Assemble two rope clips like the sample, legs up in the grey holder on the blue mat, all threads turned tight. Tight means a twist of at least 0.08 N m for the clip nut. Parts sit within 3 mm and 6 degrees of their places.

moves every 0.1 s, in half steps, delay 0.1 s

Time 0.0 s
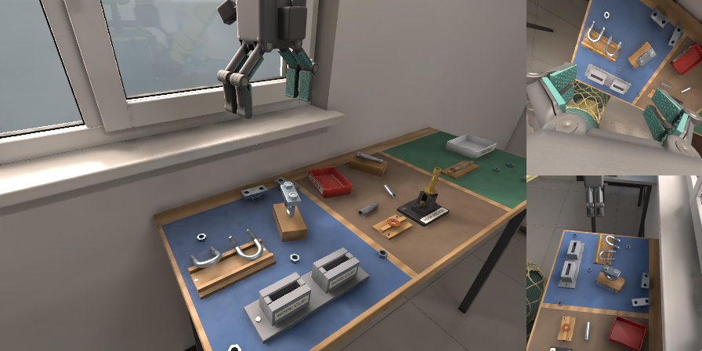C530 R503531356500600501574500567112e624470358

hold
R499500499 B500500495
B500500482
R503500500 B500500465
B500500450
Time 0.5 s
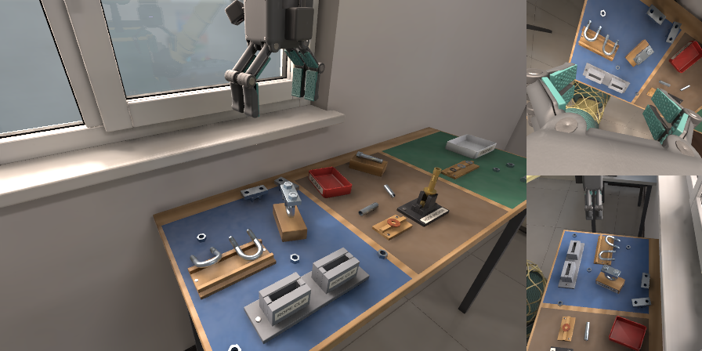C530 R507531358500600501577500564112e626470357

B500500440
R501498499 B500500434
B500500434
B500500439
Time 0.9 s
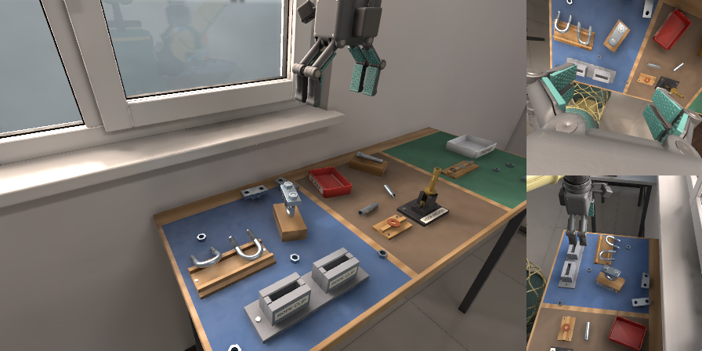C530 R535531368500600501587500549112e650470347

B500500450
B500500465
B500500482
R494500500
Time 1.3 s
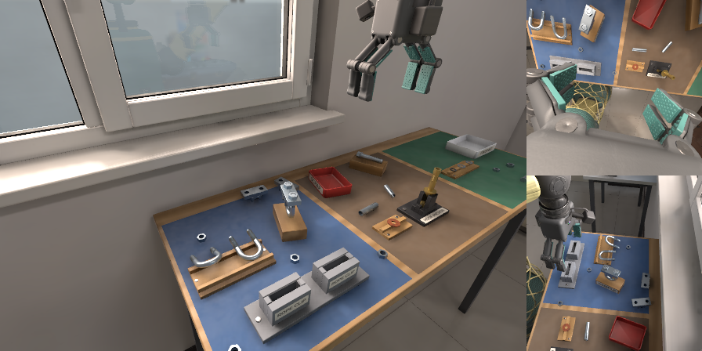C530 R556531373499600501593500537112e669470334

hold
hold
hold
hold
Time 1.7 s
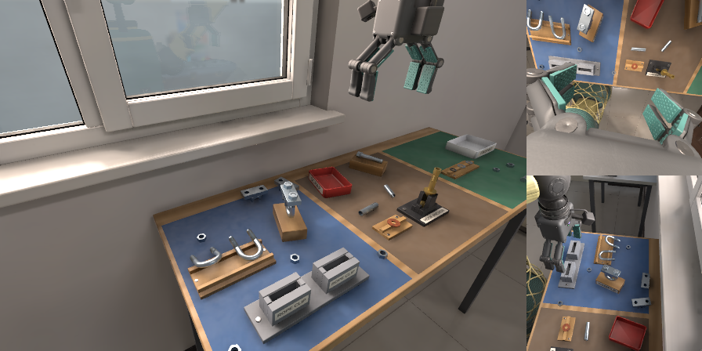C530 R555531373500600501593500537112e670470334

hold
R487510499499500499460
R473524497499498499460
R449544497494496497461
R429558495491496495500e425502538
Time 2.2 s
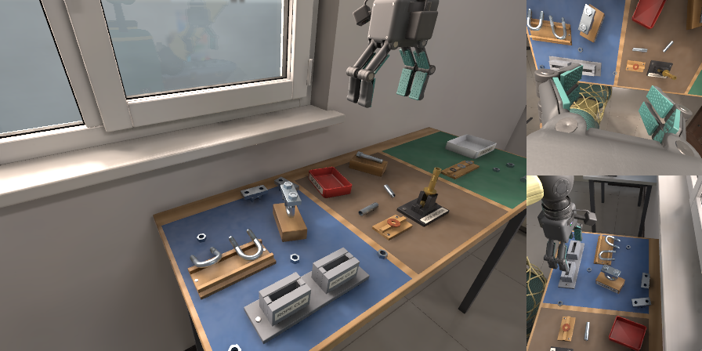C530 R553533373500600500593500538089e667469335

R416572494490496493500e406508547
R411578494490494493500e399514549
R411578494488494495500e398520547
R411578494488494495500e396526546
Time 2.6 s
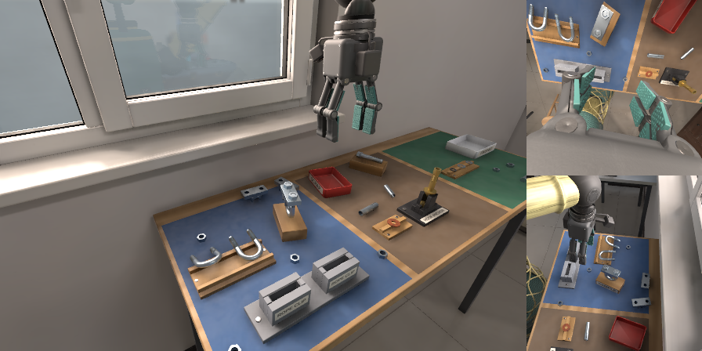C530 R536548372505600493591498541070e647471344

R411580494488494495500e395534545
R411580494488494495500e394540542
R411580494488494495500e394546539
R413580494487494496500
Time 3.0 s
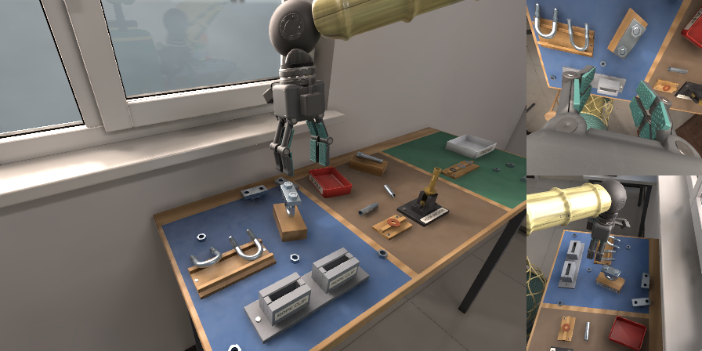C530 R517565371510598484589498546070e624478354

R413582494487494496500
R415582496488494495500e397564528
R420580495490494496500e405566524
R430574496491496498500e419560518
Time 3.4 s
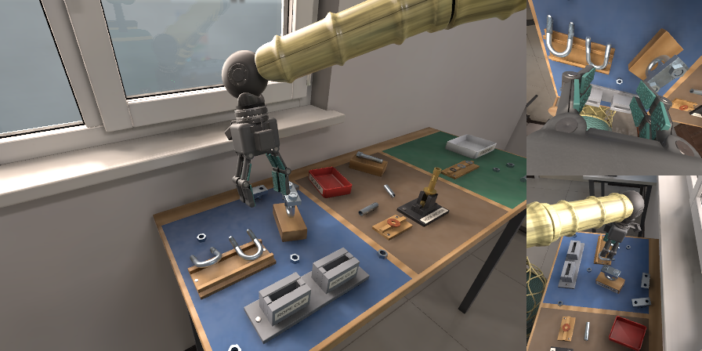C530 R498583369516596475587499550070e601490361

R450554498e441544511
R469536499499500501500
R486516501
hold
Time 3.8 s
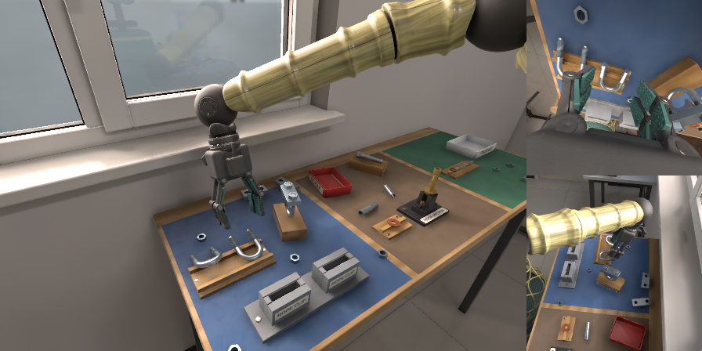C530 R486595369518594471586500552070e587500364

hold
hold
hold
R501506499
